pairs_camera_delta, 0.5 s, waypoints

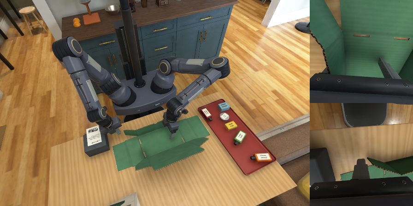R -213 172 967, 30 52 80, 89 -46 -4, 0. L 80 167 992, -9 68 73, 35 71 -62, 89. Base. Camera 901, -6 -62 -78

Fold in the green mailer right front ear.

R: position x=+39 y=+13 z=+3 rotation rx=+0.2 ry=-0.2 rz=+0.0 grip=+1 | L: position x=+1 y=+4 z=+5 rotation rx=+1.3 ry=-0.5 rz=+0.3 grip=-1 | base forward=+0 left=+0 turn_left=+0.0
